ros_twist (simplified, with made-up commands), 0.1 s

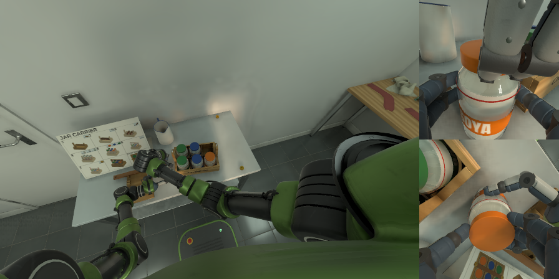R 518 135 120, 7 8 -99, -75 66 0, 46, tips 0 -30 144, 12 30 145, -12 36 146. L 516 144 67, 69 -70 -21, -71 -70 1, 63, tips 0 39 145, 12 -42 146, -12 -41 147. Base. Head -17 56. Camera 101 -18 926, 53 -16 -83, -29 -96 0

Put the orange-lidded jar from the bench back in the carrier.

right_twist: {linear: {x: 0.000, y: 0.000, z: 0.000}, angular: {x: 0.00, y: 0.00, z: 0.00}}
right_gripper: {position: 0.031}
right_thumb: {thumb_x: 0.000, thumb_y: 0.000, thumb_z: 0.000}
right_index: {index_x: 0.000, index_y: 0.000, index_z: 0.000}
right_middle: {middle_x: 0.000, middle_y: 0.000, middle_z: 0.000}
left_twist: {linear: {x: 0.000, y: 0.000, z: 0.000}, angular: {x: 0.00, y: 0.00, z: 0.00}}
left_gripper: {position: 0.048}
left_thumb: {thumb_x: 0.000, thumb_y: 0.000, thumb_z: 0.000}
left_index: {index_x: 0.000, index_y: 0.000, index_z: 0.000}
left_middle: {middle_x: 0.000, middle_y: 0.000, middle_z: 0.000}
cmd_vel: {linear: {x: 0.000, y: 0.000}, angular: {z: 0.00}}
head: {pan: 0.00, tilt: 0.00}
